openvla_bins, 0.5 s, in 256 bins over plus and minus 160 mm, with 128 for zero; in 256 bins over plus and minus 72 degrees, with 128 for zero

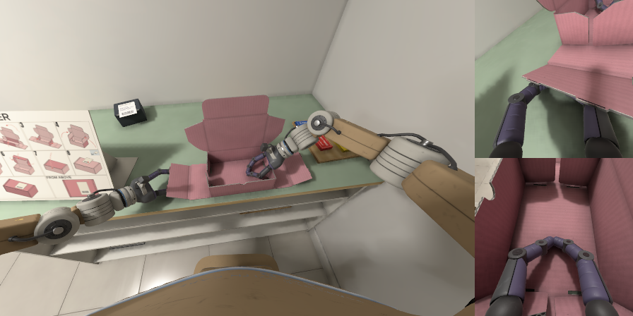R 46 55 617, -72 52 45, -17 -77 62, 0, tips 0 -6 144, 0 4 145. L -237 71 602, 60 -28 75, 63 75 -22, 10, tips 0 14 146, 0 -13 147. Base. Head -2 51. Camera 529, 0 -63 -78

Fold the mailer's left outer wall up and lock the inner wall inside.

128 128 128 128 128 128 0 128 127 129 128 130 130 175 113 126 127 152 121 20 128 128 128 128 128 128 128 128 128 128 128
